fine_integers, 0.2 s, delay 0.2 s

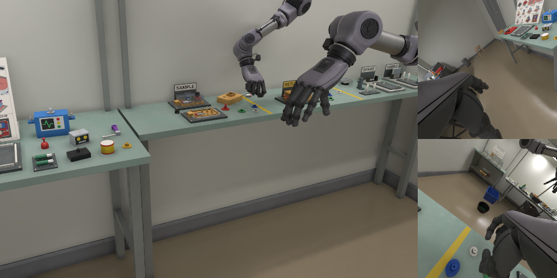R 119 -308 66, -1 0 -100, -1 100 0, 9, tips 16 30 108, 22 63 110, 5 43 74, -11 40 66, -27 38 59. L 435 380 272, 0 0 -100, -100 0 0, 96, tips 15 12 123, 26 -105 124, 5 -106 125, -16 -106 122, -40 -102 103. Base. Camera 1027 1029 587, -41 -81 -41, -90 44 3
11936,-30824,6598,118,-31317,44,855,1557,2976,10794,2236,6324,10952,500,4338,7433,-1133,4026,6560,-2709,3784,5939,43489,37991,27221,22213,-22214,-3,9600,1501,1197,12309,2592,-10542,12444,500,-10619,12530,-1612,-10635,12168,-3972,-10202,10318,0,0,0

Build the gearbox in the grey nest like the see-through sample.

11531,-30222,5723,-163,-31414,23,862,1563,2946,10799,2289,6333,10951,500,4339,7445,-1151,3981,6537,-2718,3781,5948,43509,37970,27223,22215,-22215,1,9600,1500,1194,12310,2592,-10540,12445,500,-10616,12531,-1612,-10634,12168,-3972,-10201,10319,10,3,0
